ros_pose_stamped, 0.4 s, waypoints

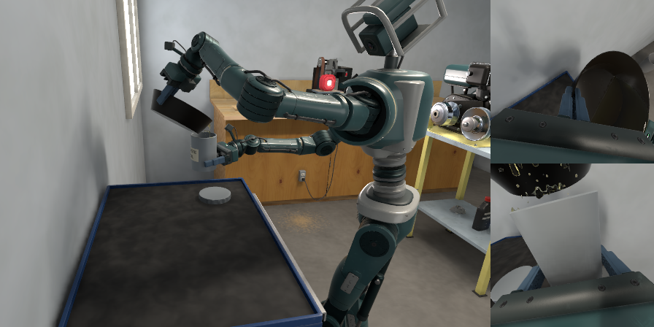R 566 246 73, 43 90 -12, 90 -43 1, 89. L 582 404 300, 63 18 -75, 2 -98 -22, 3. Camera -179 1167 483, 49 -80 -34, -85 -53 3
right_pose: {position: {x: 0.5659, y: 0.2458, z: 0.0732}, orientation: {x: -0.631, y: -0.403, z: -0.563, w: 0.350}}
right_gripper: {position: 0.0894}
left_pose: {position: {x: 0.5818, y: 0.4044, z: 0.3001}, orientation: {x: -0.936, y: 0.030, z: -0.335, w: 0.107}}
left_gripper: {position: 0.0027}

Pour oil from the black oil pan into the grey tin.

right_pose: {position: {x: 0.5654, y: 0.2455, z: 0.0743}, orientation: {x: -0.630, y: -0.403, z: -0.564, w: 0.350}}
right_gripper: {position: 0.0740}
left_pose: {position: {x: 0.5800, y: 0.4024, z: 0.3031}, orientation: {x: -0.934, y: 0.030, z: -0.339, w: 0.109}}
left_gripper: {position: 0.0000}
